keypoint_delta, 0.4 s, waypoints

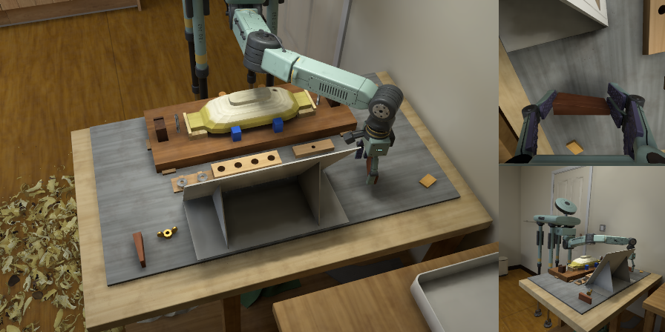R 339 1054 856, 0 100 -1, -6 1 100, 84. Base. Camera 1120, 1 78 63, 100 -1 0

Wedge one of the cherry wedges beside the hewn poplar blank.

R441467535547501532451498475 B500500500
